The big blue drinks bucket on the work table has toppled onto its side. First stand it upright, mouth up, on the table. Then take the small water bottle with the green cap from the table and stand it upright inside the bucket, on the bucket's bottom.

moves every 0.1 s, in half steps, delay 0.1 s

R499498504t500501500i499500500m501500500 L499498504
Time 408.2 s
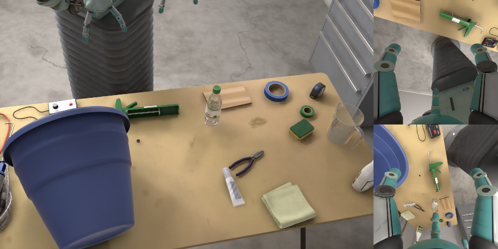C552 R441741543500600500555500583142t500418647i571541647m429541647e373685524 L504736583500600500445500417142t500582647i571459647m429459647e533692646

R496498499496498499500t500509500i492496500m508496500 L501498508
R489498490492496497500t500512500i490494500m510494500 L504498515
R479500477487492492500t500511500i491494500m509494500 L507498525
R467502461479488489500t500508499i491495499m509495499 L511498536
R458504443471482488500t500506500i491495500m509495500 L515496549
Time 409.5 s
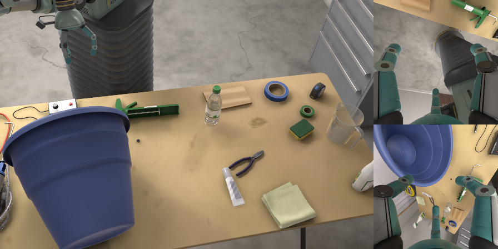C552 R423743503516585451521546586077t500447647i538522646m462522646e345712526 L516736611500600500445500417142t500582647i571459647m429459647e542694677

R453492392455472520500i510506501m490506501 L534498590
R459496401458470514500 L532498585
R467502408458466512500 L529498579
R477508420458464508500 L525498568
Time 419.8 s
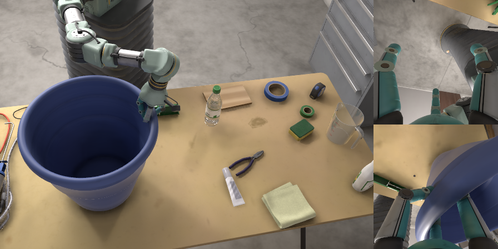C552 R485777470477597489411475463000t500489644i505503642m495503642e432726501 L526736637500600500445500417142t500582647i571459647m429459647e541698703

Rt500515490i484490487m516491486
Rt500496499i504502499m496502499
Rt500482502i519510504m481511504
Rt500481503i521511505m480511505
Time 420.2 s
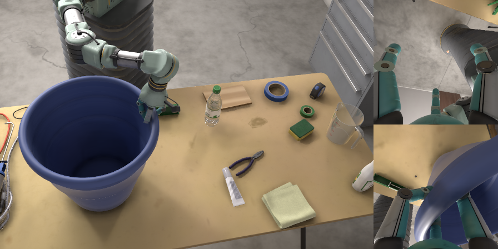C552 R485777470479597491410477462010t500483644i509506642m490506643e431727501 L526736637500600500445500417142t500582647i571459647m429459647e541698703

Rt500484502
Rt500494501
Rt500499500m497502500
Rt500501500i501501500
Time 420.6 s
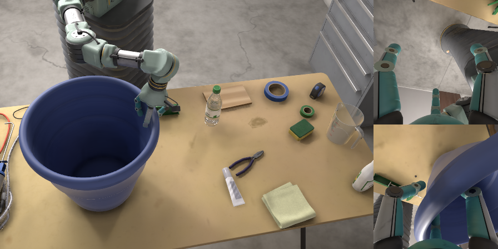C552 R485777470479597491410477462044t500469646i526515647m474515647e432726501 L526736637500600500445500417142t500582647i571459647m429459647e541698703

hold
Rt500501500
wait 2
R499486504t500492500i508504500m492504500
R503470505t500484500i514508500m486508500
R509444507e524456518
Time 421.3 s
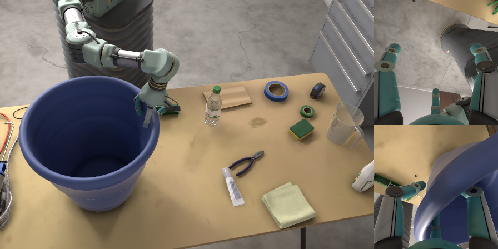C552 R486775470478597491410477463065t500459647i535520647m465520647e432725502 L526736637500600500445500417142t500582647i571459647m429459647e541698703

R513424510e531442525
R518404513500502498500e540434532
R524394516500506498500t500501500i500501500m499500500e548432543
R529402522501514494500t500501500i499500500
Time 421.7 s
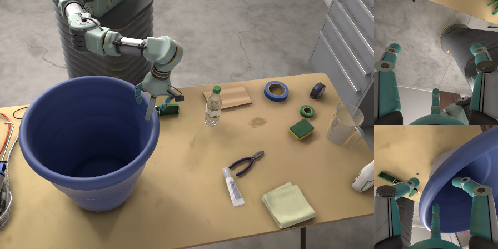C552 R489761472479597491410477463075t500454646i540523647m461523647e437714506 L526736637500600500445500417142t500582647i571459647m429459647e541698703

R536418531499522492500
R542450542499532490500
R553474552500538488500
R564500560499536492500m501500500
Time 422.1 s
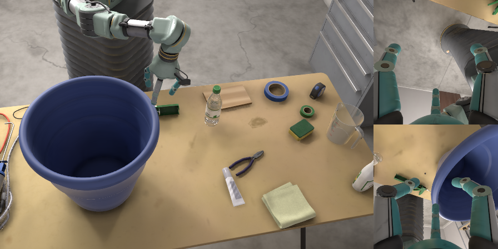C552 R497750478484598494404483480074t500455646i539523647m460522647e444708512 L526736637500600500445500417142t500582647i571459647m429459647e541698703

R575518567499530496500
R584536575498522502500
R592550580498518502500
R593560586500518500500
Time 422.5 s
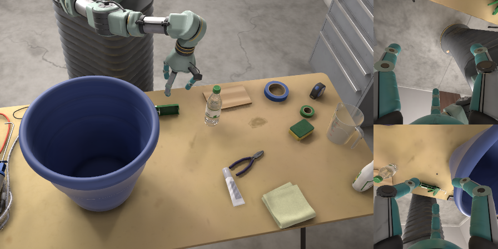C552 R511755490483599496402483496074t500455646i539523647m461522647e456711518 L526736637500600500445500417142t500582647i571459647m429459647e541698703

R590566592499522494500
R586568595500528488500
R584570595498532484500
R582570594499534482500
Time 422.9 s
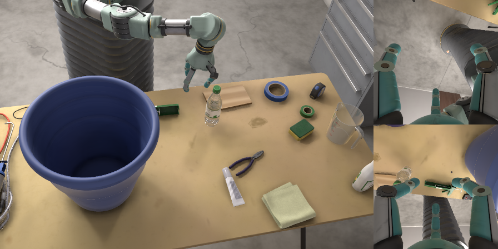C552 R530769509489599498402490514074t500455646i539523647m461522647e467720523 L527736638500600500445500417142t500582647i571459647m429459647e541698703

R582570594499536482500e553572536
R583570597501536482500
R582568594501536482500
R576562588501532482500
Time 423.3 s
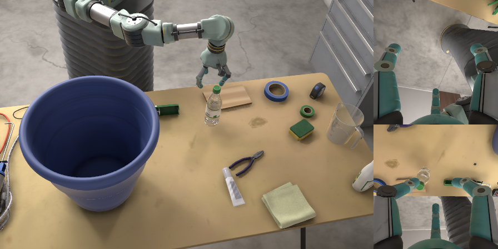C552 R544781523498600499405498532074t500455646i539523647m461522647e475732530 L527736638500600500445500417142t500582647i571459647m429459647e541698703

R564552576498528484500
R546540557500522488500
R529526538499514492500
R514512518
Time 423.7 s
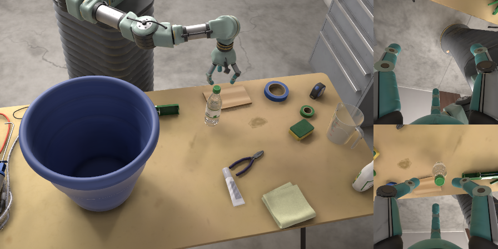C552 R554789535505600498411506546074t500455646i539523647m461522647e481739537 L527736638500600500445500417142t500582647i571459647m429459647e541698703

R503504508
R498498500500502498500
R496498499
hold
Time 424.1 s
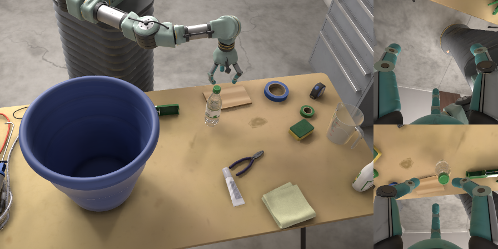C552 R556790536506600498412507547074t500455646i539523647m461522647e481740538 L527736638500600500445500417142t500582647i571459647m429459647e541698703

R494500499500500500500t500504500i496498500m504498500
R488506498502500502500i495497499m505497499
R480518497501500506500t500513498i484491496m516491496
R472538496503502508500t500505500i496497500m504498500
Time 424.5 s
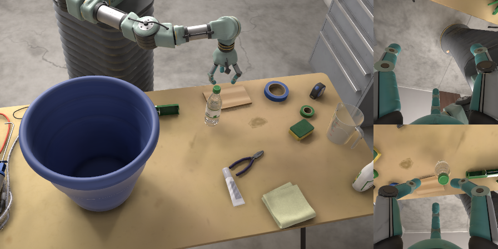C552 R555791535505600498412505547060t500461646i532519646m467519645e481741537 L527736638500600500445500417142t500582647i571459647m429459647e541698703

R472558496503502508500t500504500i498498501m503499501
R476570497503502507500t500505500i495497500m505497500
R486570500t500514496i483490494m517490494
R492554501t500503499i496498499m503498499
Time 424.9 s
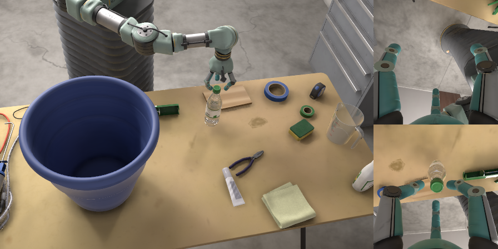C552 R551803535500600500412500548040t500470645i524514645m476514644e480747536 L527736638500600500445500417142t500582647i571459647m429459647e541698703

R496536501t500495501i506504502m494503502e507534511
R496518501500500500500t500492503i512507504m489506504e508522511
Re505510509
Ri503502501
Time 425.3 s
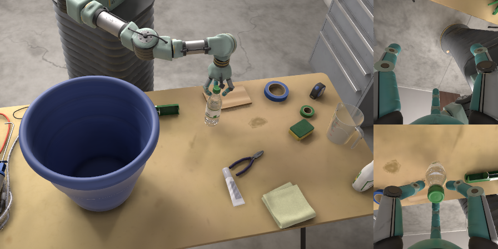C552 R551808535500600500412500548052t500466647i530517647m471517646e480752536 L527736638500600500445500417142t500582647i571459647m429459647e540699703

Rt500504500i496498500m504498500
Rt500505500i495497500
Rt500505500i495497500
Rt500505500i495497500m504497500
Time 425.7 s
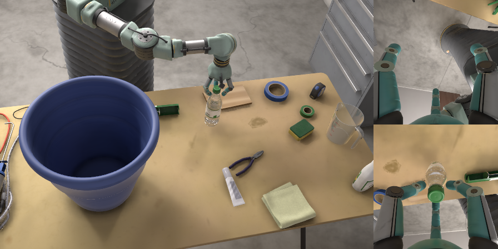C552 R551808535500600500412500548044t500470647i526515647m474515646e480751536 L527736638500600500445500417142t500582647i571459647m429459647e540699703

R496498499t500505500i495497500m504498500
Rt500505500i495497500m504498500
Rt500505500i495497500m504498500
Rt500505500i495497500m504497500
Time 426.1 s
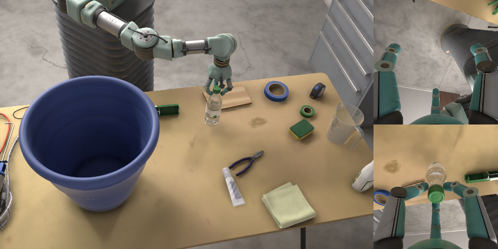C552 R551808535500600500412500548033t500476647i521512647m478513647e480751536 L527736638500600500445500417142t500582647i571459647m429459647e540699703

Rt500505500i495497500m504497500
Rt500505500i499499499m504497500
Rt500500499m504498500
Rt500499499m504498500
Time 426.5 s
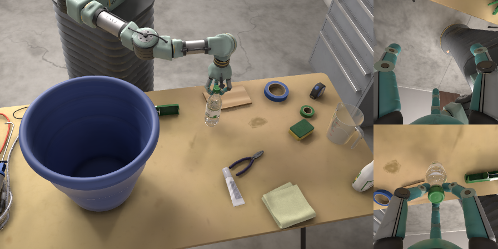C552 R551808535500600500412500548026t500479647i520512647m483509647e480751536 L527736638500600500445500417142t500582647i571459647m429459647e540699703

Rm505498500
Rm504498500
Rm505497500
Rm505497500
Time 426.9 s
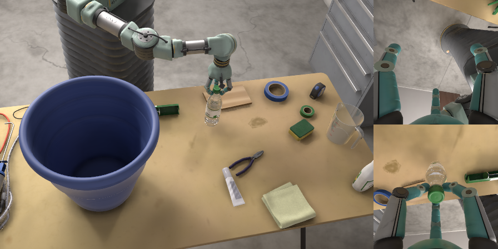C552 R551808535500600500412500548024t500478646i520511647m487508647e480751536 L527736638500600500445500417142t500582647i571459647m429459647e540699703

Rt500511496i486492493m513492492
Rt500522489i473485483m525485480
Rt500529483i464480472m533481469
hold
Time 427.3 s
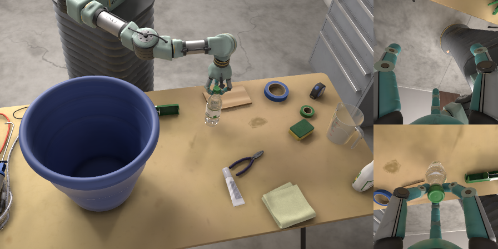C552 R551808535500600500412500548018t500481645i518511646m490505645e480751536 L527736638500600500445500417142t500582647i571459647m429459647e540699703

Rm532484472
Ri466479473
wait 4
R492494497t500525486i467479475m531485474
Rt500519490i474482482m525489482
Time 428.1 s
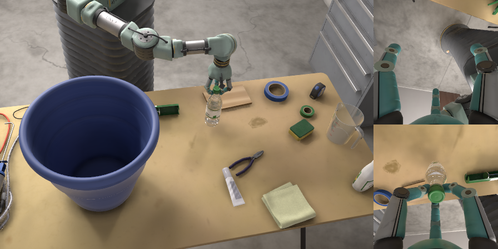C552 R551808535500600500412500548018t500481645i518511646m490505645e480751536 L527736638500600500445500417142t500582647i571459647m429459647e540699703

Rt500518491i475483484m524490484
hold
Ri475483483m524490483
hold
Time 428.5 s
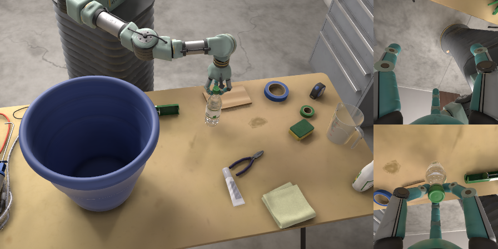C552 R551808535500600500412500548018t500481645i519511646m490505646e479751535 L527736638500600500445500417142t500582647i571459647m429459647e540699703

hold
R494490501
R494480501
R494464499
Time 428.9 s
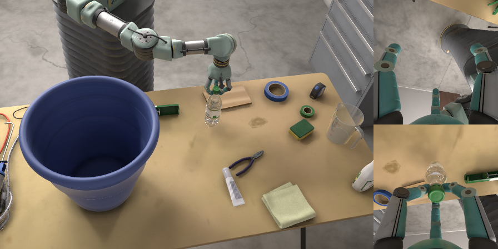C552 R550807535500600500412500548018t500481645i519511646m490505646e479751535 L527736638500600500445500417142t500582647i571459647m429459647e540699703

R492448499t500522488i471481479m527489480
R485426494500496498500t500524486i468480476m529487477
R476410486498494498500t500527484i465478472m532485473
R463396475498492498500
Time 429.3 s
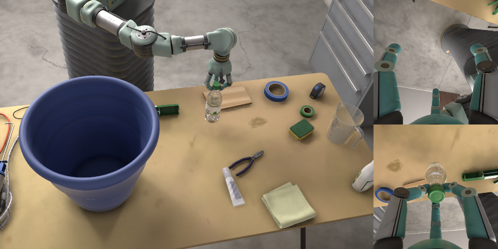C552 R549797533501600500412501547018t500481645i519511646m491505645e478744532 L527736638500600500445500417142t500582647i571459647m429459647e540699703

R452392465496490497500
R443388458496486497500
R438386453494484497500e455436459
R434384452494484497500
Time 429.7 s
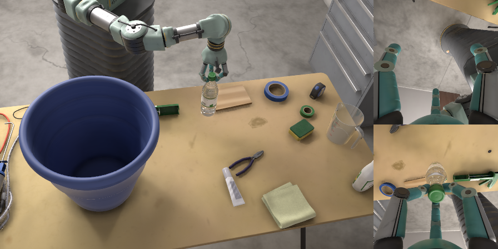C552 R541778526503600497408504540018t500481645i519511646m491505645e469733524 L527736638500600500445500417142t500582647i571459647m429459647e540699703

R432384450494484497500
R432382450494484497500
R434382450494484497500
R434384450494484497500m532486474
